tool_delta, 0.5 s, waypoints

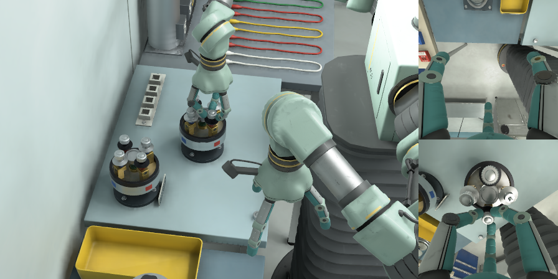R 24 1113 1230, 0 100 0, 99 0 15, 22, tips 0 -19 146, 17 3 145, -13 15 146. L 137 938 760, 0 100 0, -40 0 91, 142, tips 0 82 147, 71 -41 147, -71 -41 147. Base. Camera 1266, 1 70 71, 100 -2 0

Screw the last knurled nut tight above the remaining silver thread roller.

R462515462500500476516t500492500i506509501m490500500 L500500500 B500500500
